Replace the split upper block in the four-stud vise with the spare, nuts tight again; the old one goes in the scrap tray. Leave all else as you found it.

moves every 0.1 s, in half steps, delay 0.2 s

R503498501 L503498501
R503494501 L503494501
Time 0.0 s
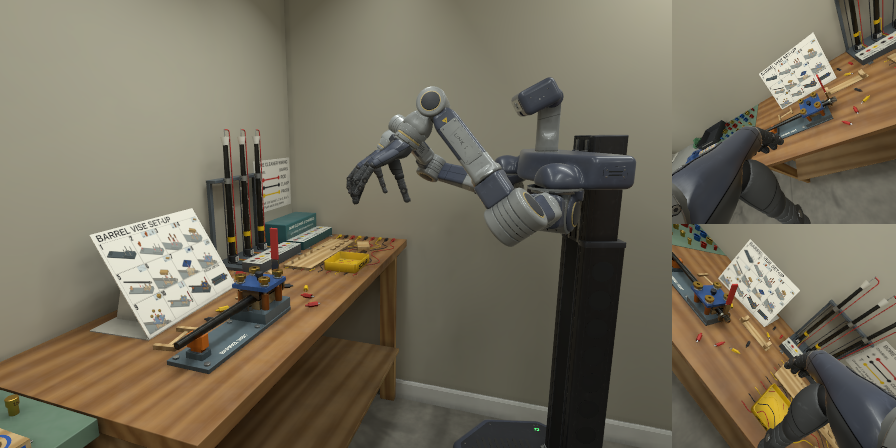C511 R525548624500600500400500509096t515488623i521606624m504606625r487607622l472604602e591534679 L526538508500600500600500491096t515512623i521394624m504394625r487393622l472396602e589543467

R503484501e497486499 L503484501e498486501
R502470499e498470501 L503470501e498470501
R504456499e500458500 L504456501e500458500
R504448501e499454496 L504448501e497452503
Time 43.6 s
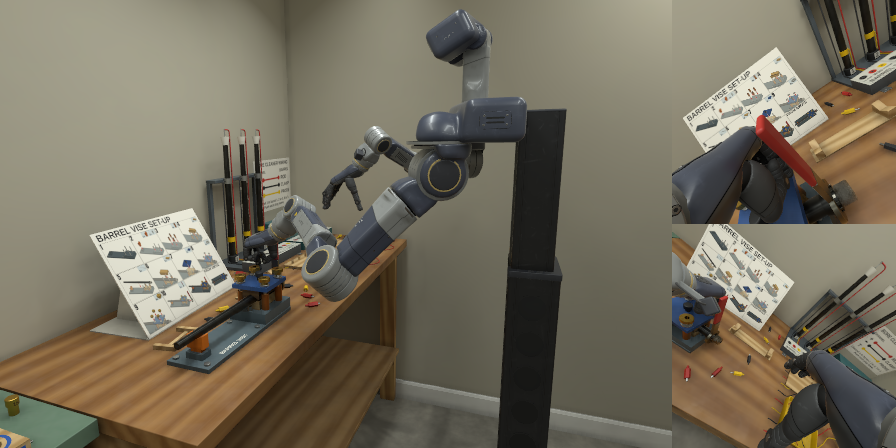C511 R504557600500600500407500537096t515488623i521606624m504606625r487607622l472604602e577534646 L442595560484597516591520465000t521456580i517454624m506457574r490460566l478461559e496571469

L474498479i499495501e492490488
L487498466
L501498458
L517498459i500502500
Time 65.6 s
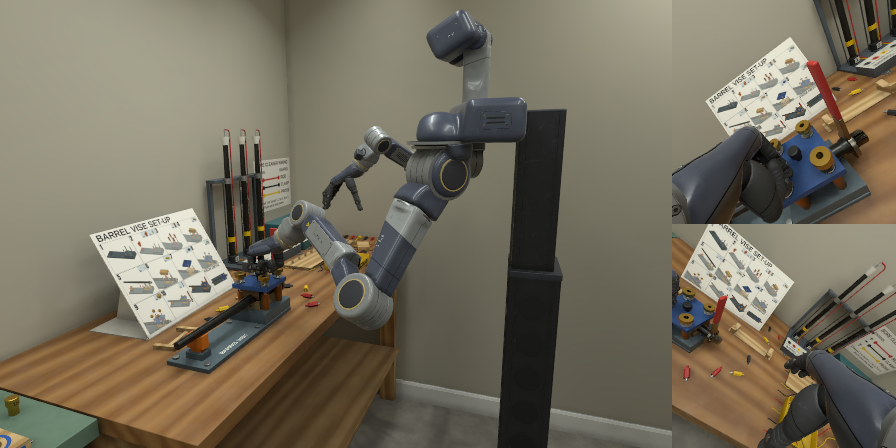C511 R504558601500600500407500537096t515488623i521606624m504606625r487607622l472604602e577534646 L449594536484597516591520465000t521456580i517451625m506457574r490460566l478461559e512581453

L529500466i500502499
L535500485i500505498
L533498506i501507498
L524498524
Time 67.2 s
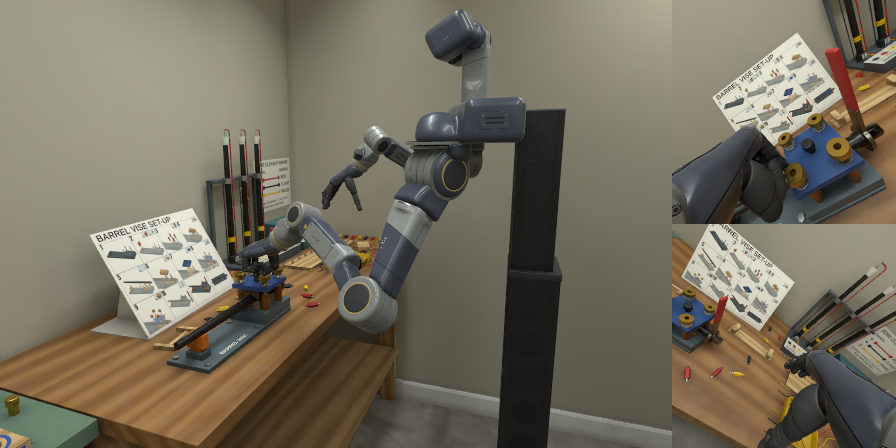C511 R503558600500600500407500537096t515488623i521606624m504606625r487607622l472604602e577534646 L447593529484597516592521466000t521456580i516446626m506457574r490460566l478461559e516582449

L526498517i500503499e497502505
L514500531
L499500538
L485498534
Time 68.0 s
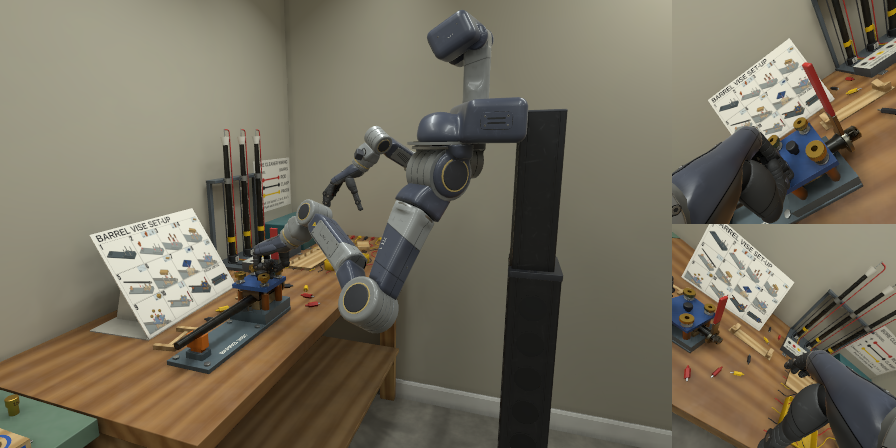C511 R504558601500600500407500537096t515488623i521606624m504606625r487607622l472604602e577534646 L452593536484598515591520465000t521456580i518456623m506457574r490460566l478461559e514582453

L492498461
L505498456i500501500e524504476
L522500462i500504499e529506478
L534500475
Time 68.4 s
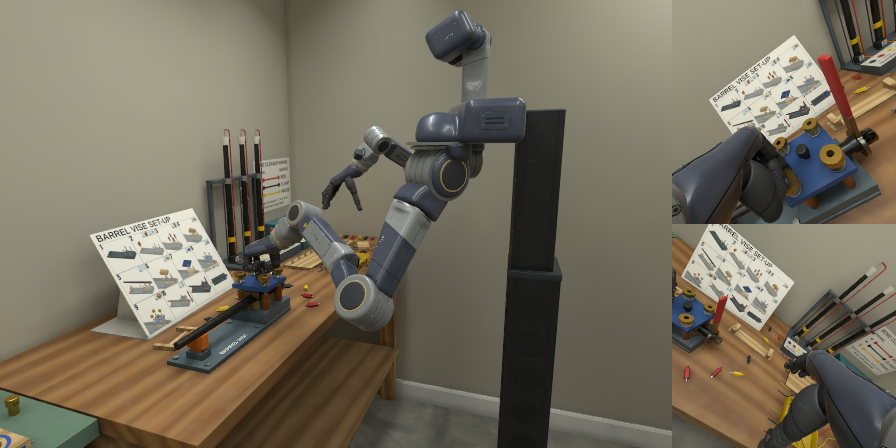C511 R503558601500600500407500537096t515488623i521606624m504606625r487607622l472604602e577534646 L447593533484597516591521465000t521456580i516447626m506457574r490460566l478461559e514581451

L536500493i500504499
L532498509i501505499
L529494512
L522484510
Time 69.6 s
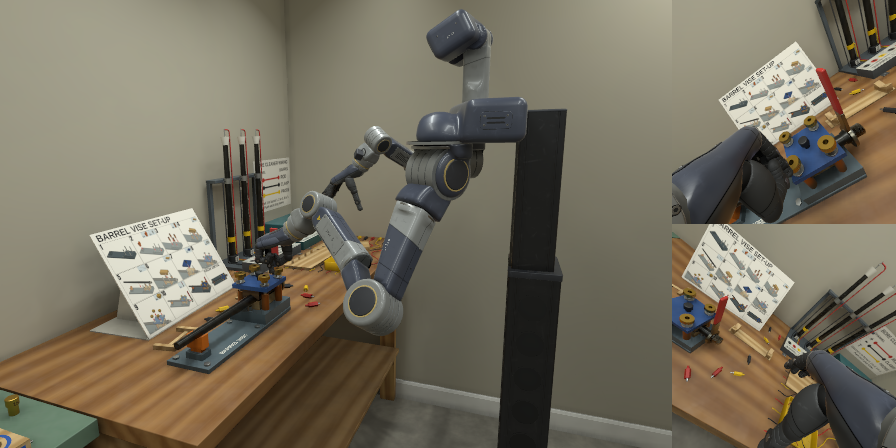C511 R504557600500600500407500537096t515488623i521606624m504606625r487607622l472604602e577534646 L456587529484597516591521465000t521456580i517454624m506457574r490460566l478461559e517582449

L469486514477524480500
L471486515479522481500
L483490512488516487500
L495494504494508495500e478478503
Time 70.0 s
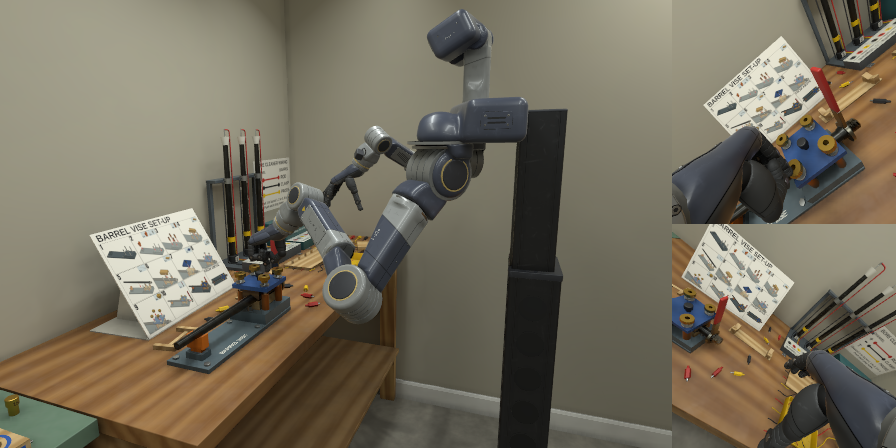C511 R504557600500600500407500537096t515488623i521606624m504606625r487607622l472604602e577534646 L453586530492599508589511456000t521456580i518452625m506457574r490460566l478461559e505574451

hold
hold
hold
L500500500t500500502i499498501
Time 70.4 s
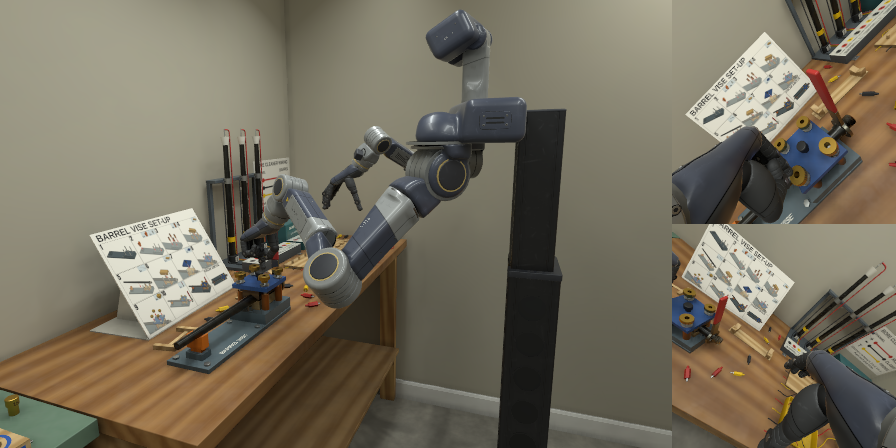C511 R504558600500600500407500537096t515488623i521606624m504606625r487607622l472604602e577534646 L450585532500600499585500447000t521456580i518452625m506457574r490460566l478461559e498568452

Lt500501515i498485503
Lt497516537i497465504
Lt495544541i498452500l501500500
Lt495550526i500458495
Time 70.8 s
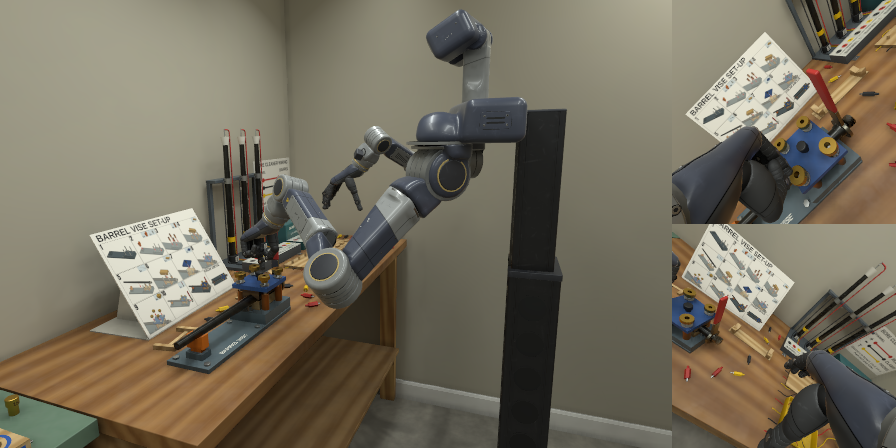C511 R504557600500600500407500537096t515488623i521606624m504606625r487607622l472604602e577534646 L450585532500600500585500447000t521456582i517451625m506457574r490460566l478461559e498568452

Lt497540506
hold
Lt500508498
hold
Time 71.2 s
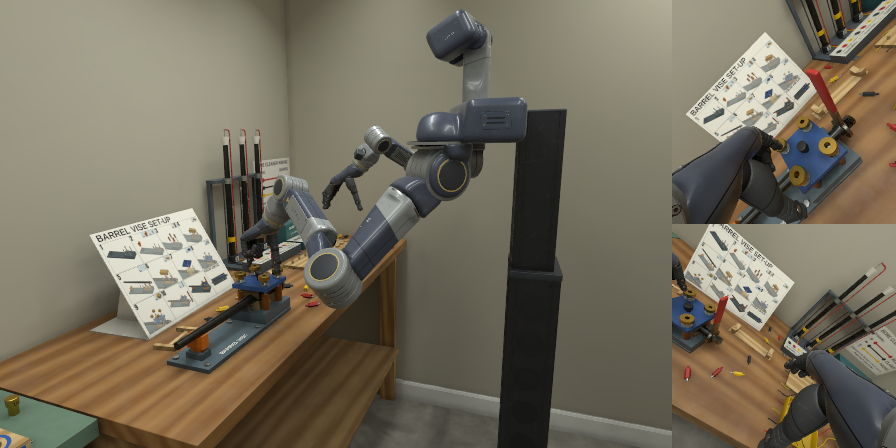C511 R504557600500600500407500537096t515488623i521606624m504606625r487607622l472604602e577534646 L450585532500600500585500447062t515505625i515400625m506457574r490460566l478461559e498568452

Li500496499
hold
hold
hold
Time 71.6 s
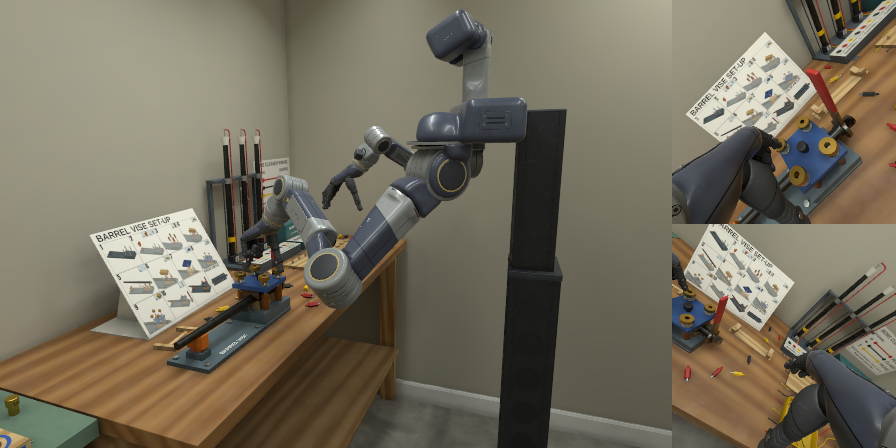C511 R504557600500600500407500537096t515488623i521606624m504606625r487607622l472604602e577534646 L450585532500600500585500447071t515512623i515398625m506457574r490460566l478461559e498568452

L504500507t500488502i500507502
L509500516t500483501i500511502
L511500522t500485498i500513501
L511502522t500490493i500511495
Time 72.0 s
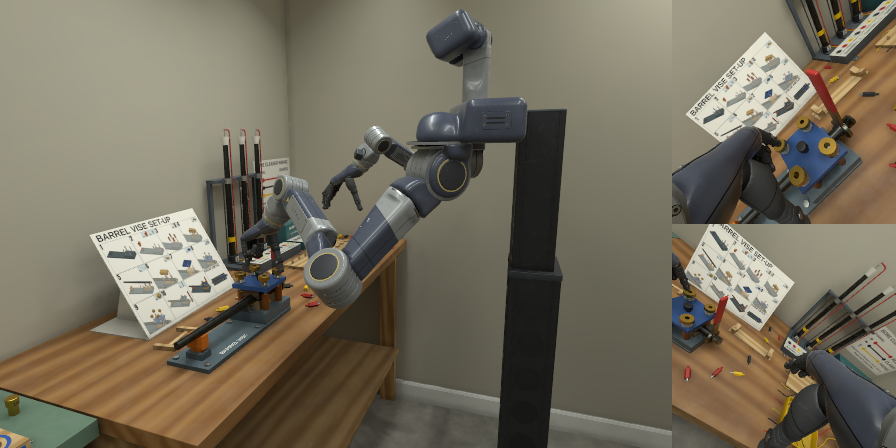C511 R504557600500600500407500537096t515488623i521606624m504606625r487607622l472604602e577534646 L450585532500600500585500447069t515510624i515396624m506457574r490460566l478461559e498568453

L511502522t500490486i499510490
L512500524t501490485i501512483
L512500524t500495491i501510487
L511500522t500496495i501503493
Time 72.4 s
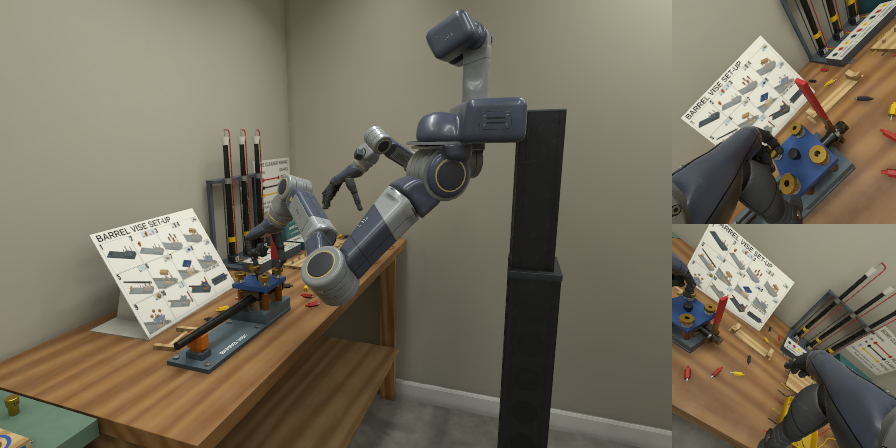C511 R504557600500600500407500537096t515488623i521606624m504606625r487607622l472604602e577534646 L452586537500600500585500447041t516491617i515414621m506457574r490460566l478461559e497568456

L512502524t499498500i499500500
L509502522t501490497i501508497m500500498r500500498l501500498
L509504522t500499500i500502499m501500500r500500499l501500500
L510508520t501491497i502509497m500500498r500500498l500500499e493496513
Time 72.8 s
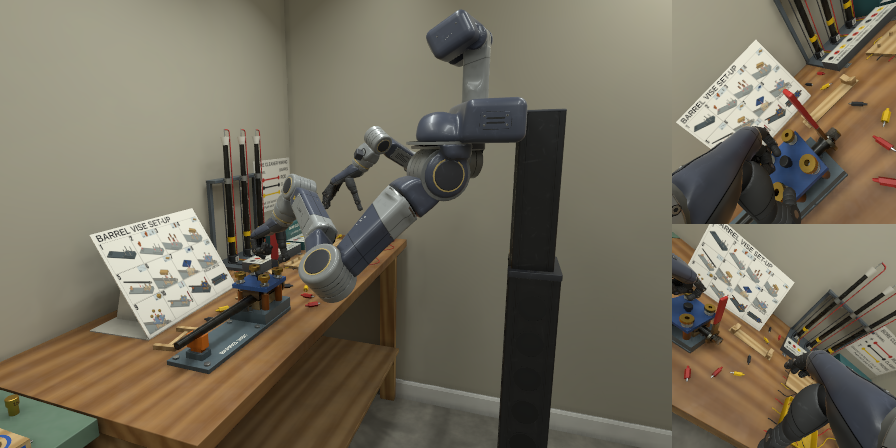C511 R504557600500600500407500537096t515488623i521606624m504606625r487607622l472604602e577534646 L455586543500600500585500447030t516484608i516422608m506457574r490460566l478461559e495568460

L509514516t500504500i500496501m500500501r500500501l500500501
L505518511i499496501
L506524506
L504524501
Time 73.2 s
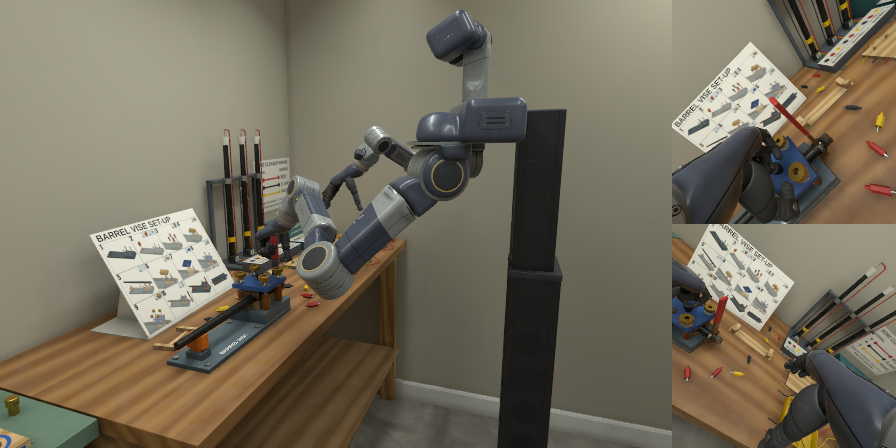C511 R504558600500600500407500537096t515488623i521606624m504606625r487607622l472604602e577534646 L456588547500600500585500447019t516477606i517429606m506457573r490460565l479461558e494568463

L502524499
L502522499
L501518497
L501512497
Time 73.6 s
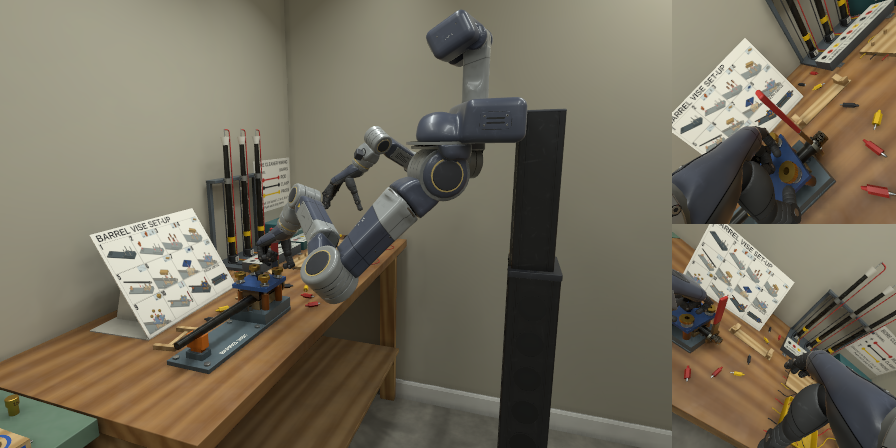C511 R504557600500600500407500537096t515488623i521606624m504606625r487607622l472604602e577534646 L457594549500600500585500447028t516482607i516424608m506457574r490460566l479461559e496570463

hold
hold
hold
Lt501495500i501505500
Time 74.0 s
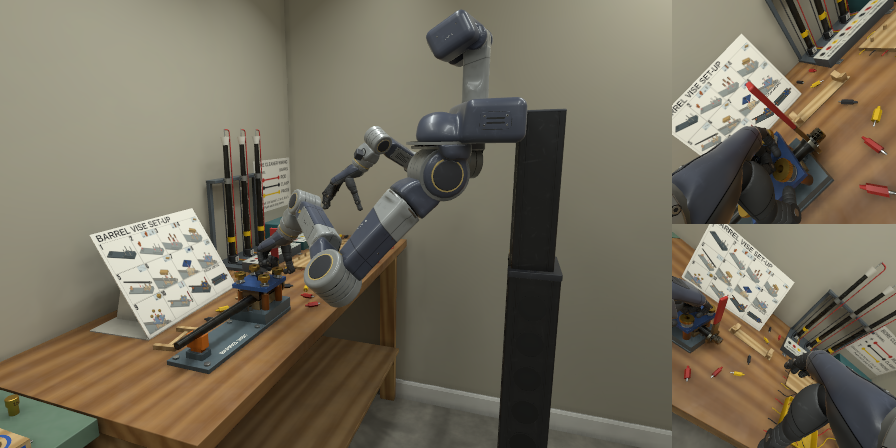C511 R504557600500600500407500537096t515488623i521606624m504606625r487607622l472604602e577534646 L457597549500600500585500447028t516483607i516424608m506457574r490460566l479461559e498572463

hold
Lt500496500i500505500
Lt500498500i501505500
Li501505500
Lt500501500i501505500
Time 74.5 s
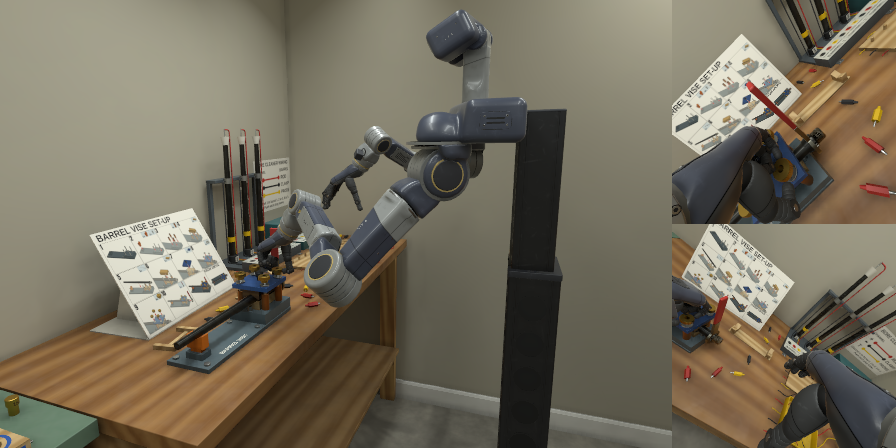C511 R504557600500600500407500537096t515488623i521606624m504606625r487607622l472604602e577534646 L457597549500600500585500447020t517478607i517429608m506457574r490460566l479461559e498572463

Li500501499
Lt500497499i500504498m500500499r500500499l500500499
Lt500492498i501507497m500500497r500500497l501500497
Lt501490497i502510496
L503500497m500500497r500500497l501499497
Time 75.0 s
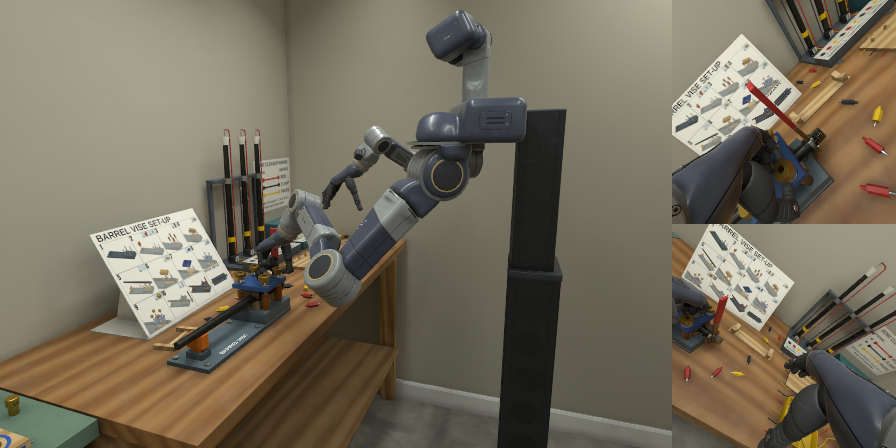C511 R504558600500600500407500537096t515488623i521606624m504606625r487607622l472604602e577534646 L457597549500600500585500447018t517477606i517433607m506457574r490460566l479461559e498572463

Lt501490497i502511496m500500497r500500497l501500498
L504498499500492500500m500500497l500500498
L504496499500476500500m500500497r500500497l500500498
L503494497500466500500m500500497l500500498
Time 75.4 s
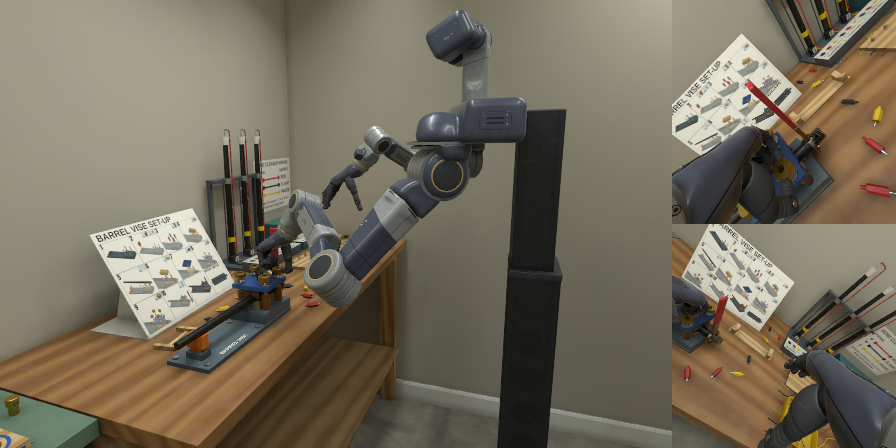C511 R504558600500600500407500537096t515488623i521606624m504606625r487607622l472604602e577534646 L457597548500600500585500447014t517474606i518434607m506456570r490460562l479460555e498572463

L503492497501464502500m500500497r500499497l500499498e491496526
L504490499501466502500e489492526
L502486499500470500500m500499497r500499498l500499498e489492526
L510478497500478500500e490492522
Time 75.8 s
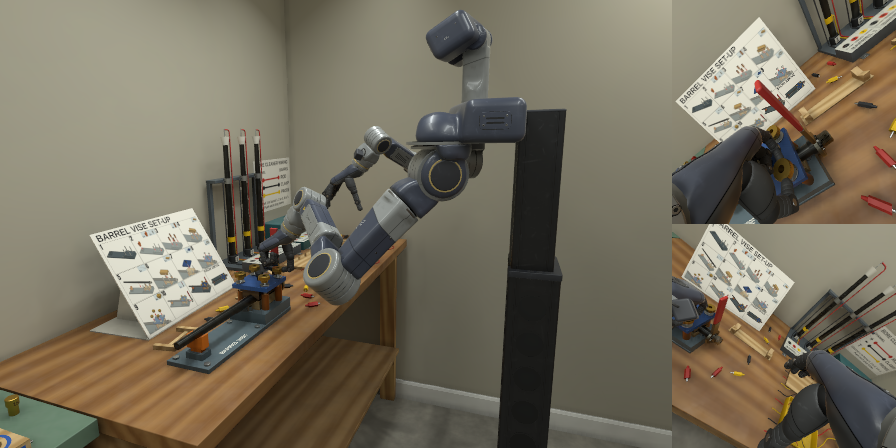C511 R504558600500600500407500537096t515488623i521606624m504606625r487607622l472604602e577534646 L457596548500600500594500467014t517473606i518434608m506456566r490460559l479460553e497572467

L523464493500490500500e489490512
L548464487r500499499l500499499
L581482479
L593514475
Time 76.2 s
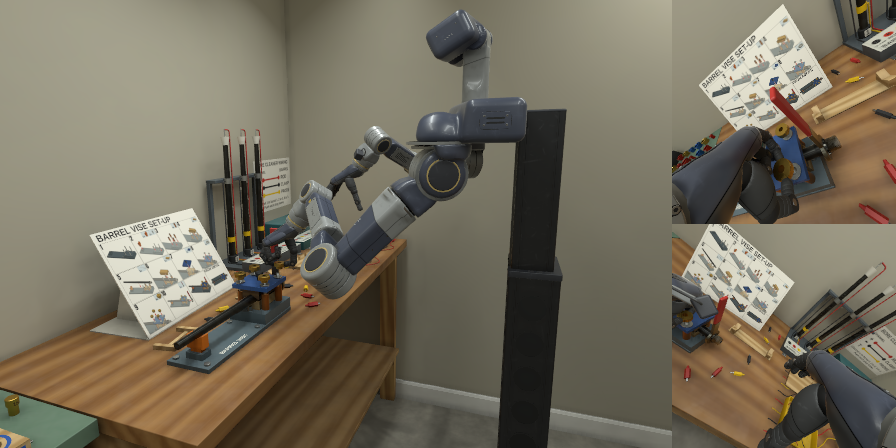C511 R504558600500600500407500537096t515488623i521606624m504606625r487607622l472604602e577534646 L459591548500600500599500483014t517473606i518434608m506455563r490459557l478459551e495570471

L581546479r499498499e544540480
L555574487e550538472
L525594494e552536471
L507598496e549530474
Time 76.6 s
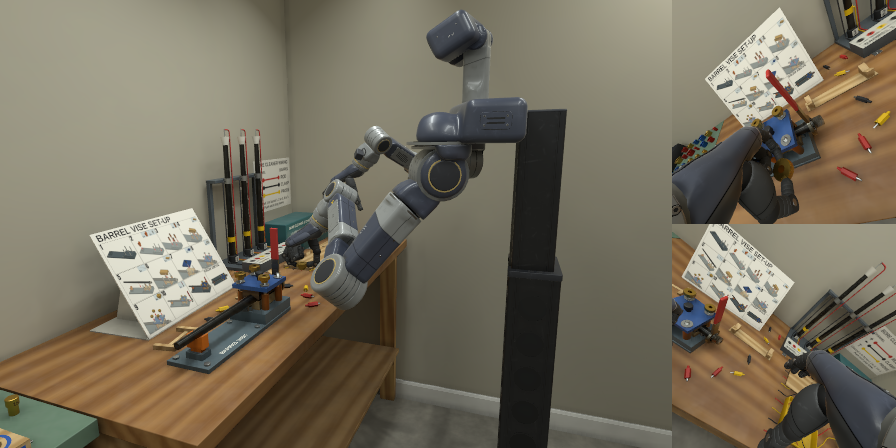C511 R504557600500600500407500537096t515488623i521606624m504606625r487607622l472604602e577534646 L477593543500600500599500483014t517473606i518434608m506455563r490458556l478458550e502577468

L501588497e541524479
L502574499e533518485
L504562499e524512490
L501546497
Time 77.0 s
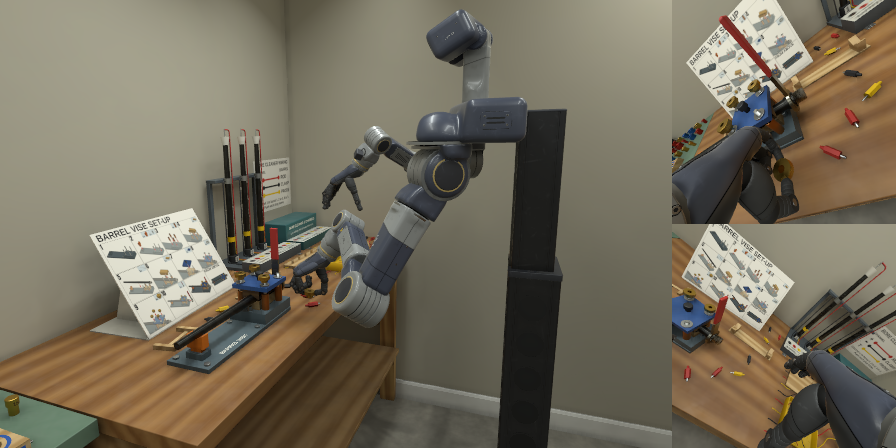C511 R504558600500600500407500537096t515488623i521606624m504606625r487607622l472604602e577534646 L479612543500600500599500483014t517473606i518434608m506455563r490457556l478458550e512584462

L501532497
L501520497
hold
hold
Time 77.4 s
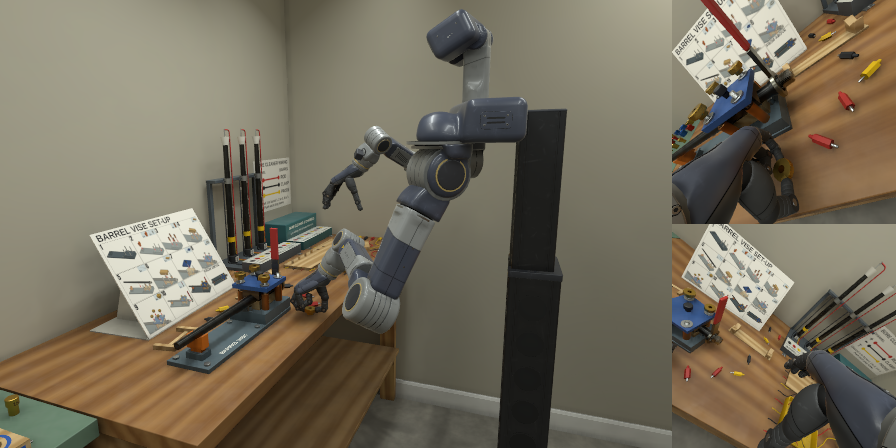C511 R504557600500600500407500537096t515488623i521606624m504606625r487607622l472604602e577534646 L480625543500600500599500483014t517473606i518434608m506455563r490457556l478458550e517586460

hold
Lt501493498i501509497
L501498497t500498499i500503499
L501496497t500501500i500499500
Lt499502500i500498500
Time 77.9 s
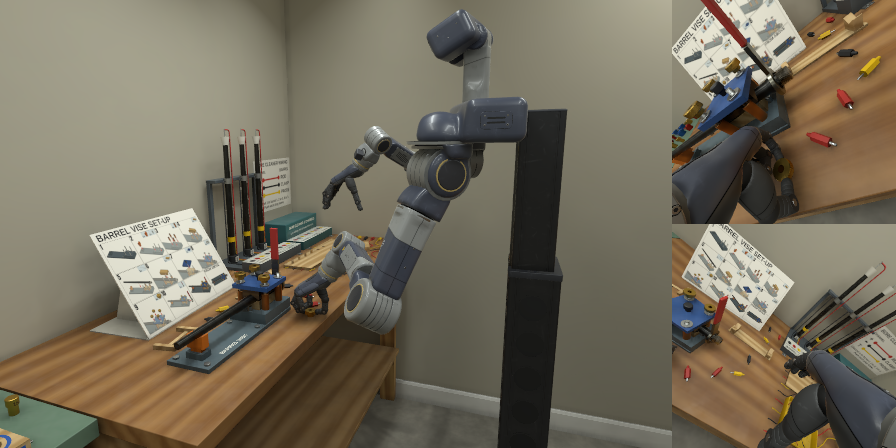C511 R504558600500600500407500537096t515488623i521606624m504606625r487607622l472604602e577534646 L480626543500600500599500483014t517473606i518434608m506455563r490457556l478458550e517586460

L500492500t499504500i500497500
L502482499t499505500i500497500
L501454497t499508500i499493499m500501505r500502504l500501504
L501424497t500505500m500502507r500501503l500501503e469484510
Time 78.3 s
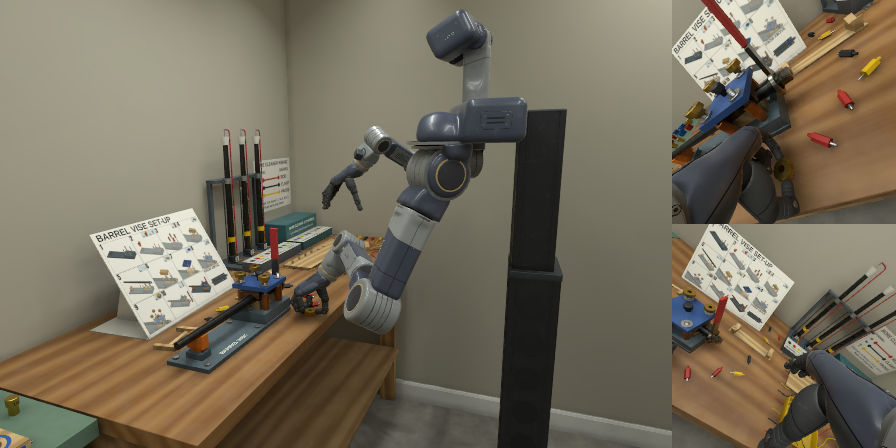C511 R504558600500600500407500537096t515488623i521606624m504606625r487607622l472604602e577534646 L479625543500600500599500483018t517476607i518431608m506455563r490457556l478458550e517586460

L501400497t500503500m500501507r500502507l501502506e453476519
L497386497m500500506r500501504l501501502e443468526
L486386502500504500500i499499500m500499504r500500504l501502503e436460530
L465398509500510500500r500500502l501501503e436452529
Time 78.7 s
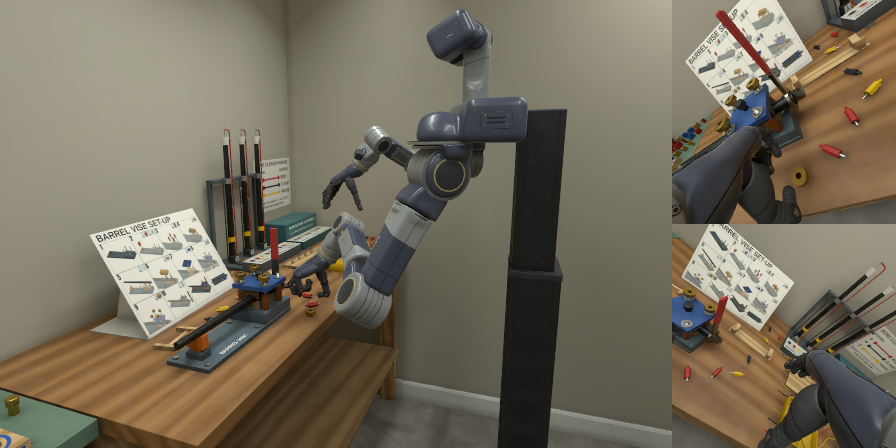C511 R504557600500600500407500537096t515488623i521606624m504606625r487607622l472604602e577534646 L479610542500600500599500483027t517482607i517424607m506457570r490458560l478460554e511583463

L431434520500518500500m500500501r500500502e446452515
L401472531500528500500m500500501r500500502e459456502
L389492533500532500500l500500501e465458501
L390496530500530500500r500501501e466460506
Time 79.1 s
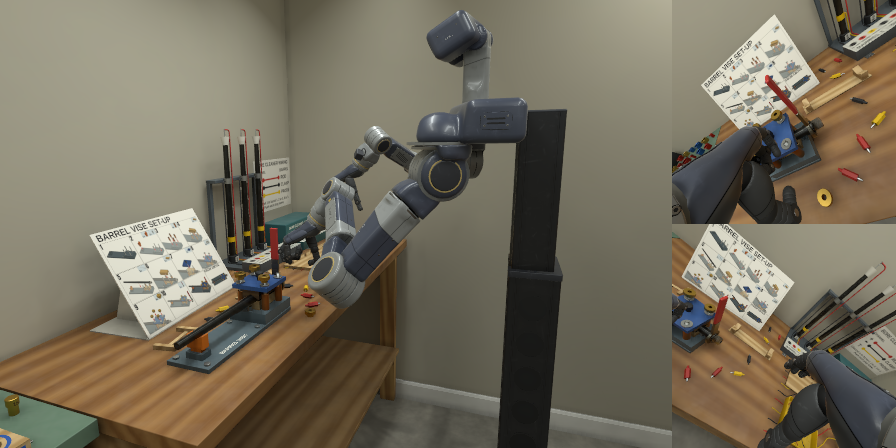C511 R504558600500600500407500537096t515488623i521606624m504606625r487607622l472604602e577534646 L473590544500600500597500477028t517483607i516424607m506456573r490459564l479461558e498573468

L402500529503528501500e473466508
L417508524503526501500
L443526514503516501500
L470540505
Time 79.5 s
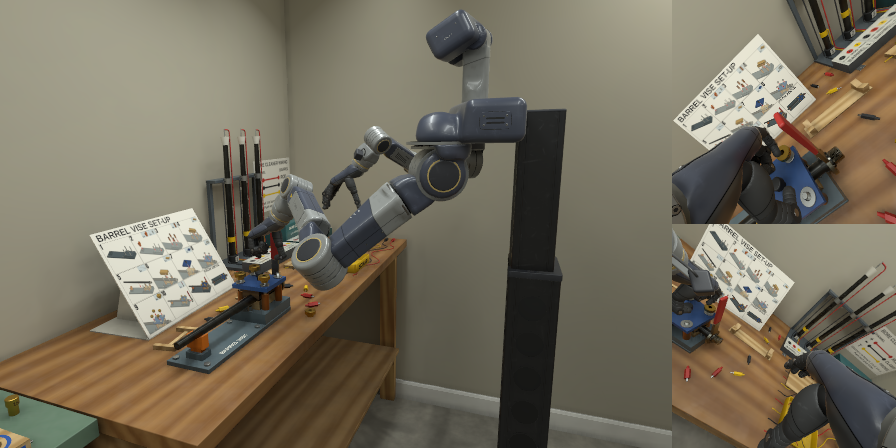C511 R504558600500600500407500537096t515488623i521606624m504606625r487607622l472604602e577534646 L448588553501600499589499454028t517483607i516423607m506456574r490460566l479462559e491564470

L489540499
L499528498501500502500
L501514497
L501506497
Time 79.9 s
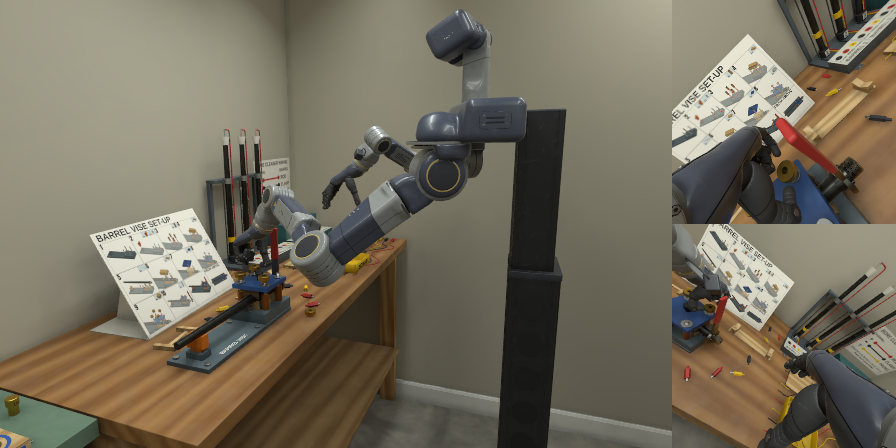C511 R504558600500600500407500537096t515488623i521606624m504606625r487607622l472604602e577534646 L439595556501600500585499447028t517483607i516423607m506456574r490460566l479462559e491564471

hold
hold
Lt500496500i500504500
Lt500495500i500505500
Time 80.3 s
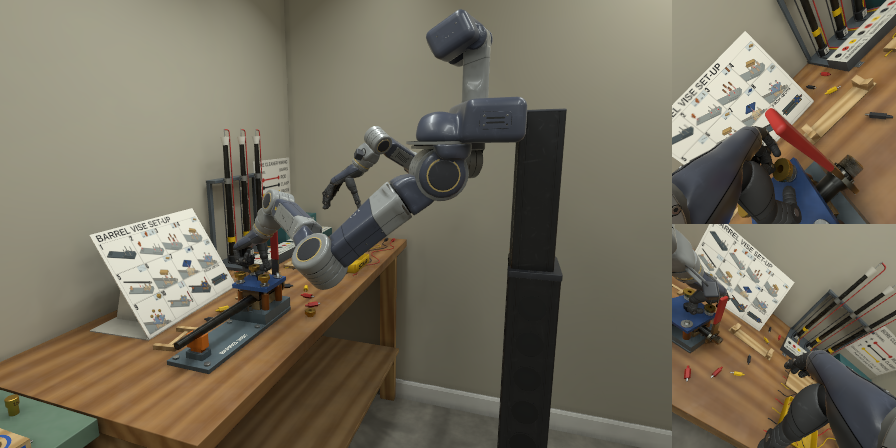C511 R504557600500600500407500537096t515488623i521606624m504606625r487607622l472604602e577534646 L439597555500600500585500447028t517483607i516423607m506456574r490460566l479462559e491565471

hold
Lt500497500i500505501
Li500505501
Li501505500
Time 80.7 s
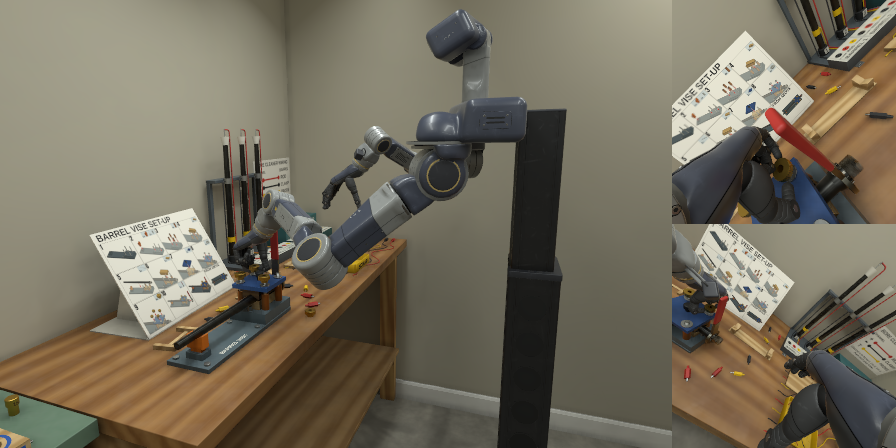C511 R504557600500600500407500537096t515488623i521606624m504606625r487607622l472604602e577534646 L439597555500600500585500447021t516478607i517428607m506456574r490460566l479462559e491565471

Lt500504500i501506500
Lt500499499i500503498l500499500
Lt501495498i501506497m500500497r500499498l500499498
Lt501490497i502509495r500500497l501500497
